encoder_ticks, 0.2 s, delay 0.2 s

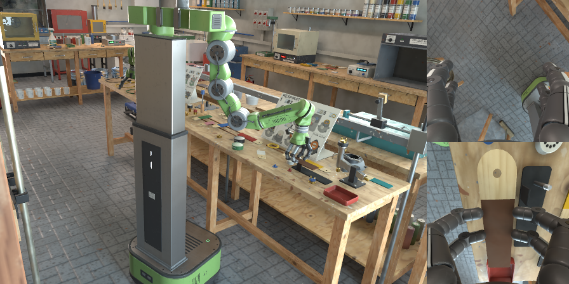R joints 71 3 21 89 120 148 64, 216 -581 898, 1 -1 -100, 97 -26 1, 37, tips 18 -26 131, 18 27 130, -18 27 131, -18 -26 130. L joints 72 -25 73 75 48 -132 97, 212 611 1028, 10 30 -95, 52 -83 -21, 126, tips 18 74 147, 18 -74 147, -18 -74 147, -18 74 147. Torso joints 784. Base. Camera -1242 -1201 1574, 74 57 -37, 62 -78 5
2853,2083,2284,3066,3415,3732,2777,37,18,-26,131,18,27,130,-18,27,131,-18,-26,130,2872,1769,2875,2897,2600,545,3150,126,18,74,147,18,-74,147,-18,-74,147,-18,74,147,784,0,0,2048

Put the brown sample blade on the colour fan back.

2810,2172,2234,3003,3451,3678,2866,22,18,-14,125,18,9,123,-18,9,123,-18,-9,123,2871,1769,2875,2898,2599,545,3150,126,18,74,147,18,-74,147,-18,-74,147,-18,74,147,784,0,0,2048
